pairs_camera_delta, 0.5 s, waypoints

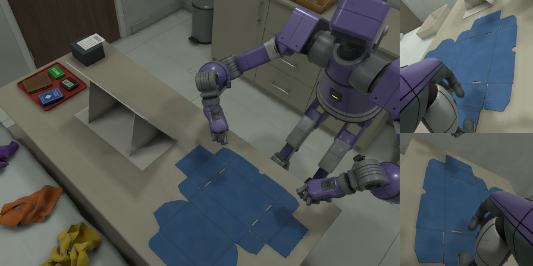R 70 18 1305, -2 64 77, 34 73 -59, 21, tips 16 21 106, 17 71 107, 6 43 73, -10 40 65. L 367 218 1150, -2 64 77, 99 10 -5, 21, tips 16 -21 106, 17 -71 107, 6 -44 73, -10 -41 65. Base. Camera 1121, 3 -64 -77

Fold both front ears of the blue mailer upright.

R: position x=+7 y=+17 z=+26 rotation rx=+0.3 ry=-7.8 rz=-9.3 grip=+3 thumb thumb_x=+0 thumb_y=-2 thumb_z=+0 index index_x=-1 index_y=+4 index_z=+1 middle middle_x=+0 middle_y=+0 middle_z=+2 ring ring_x=+0 ring_y=+0 ring_z=+2 | L: position x=-40 y=-4 z=+25 rotation rx=-0.1 ry=+12.8 rz=+15.8 grip=+3 thumb thumb_x=+0 thumb_y=+2 thumb_z=+0 index index_x=-1 index_y=-4 index_z=+1 middle middle_x=+0 middle_y=+0 middle_z=+2 ring ring_x=+0 ring_y=+1 ring_z=+1 | base forward=+0 left=+0 turn_left=+0.0
